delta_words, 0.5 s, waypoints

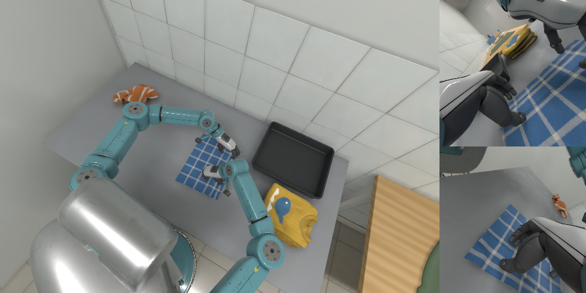R 35 881 297, 12 99 -6, -88 14 45, 42, tips 15 18 124, 21 75 125, 4 75 125. L 104 880 437, 12 99 -6, -88 13 45, 43, tips 15 -18 124, 21 -76 125, 4 -76 125. Base. Camera 1692, 6 88 47, 100 -7 0

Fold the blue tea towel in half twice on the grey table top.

R right 1 down 10 near 1 tipnear 1 tipright 2 open 1t500500500i500501500m500500500 L right 1 down 9 near 1 tipnear 1 tipright 2 open 1t500501500i500500500m500500500 B500501500
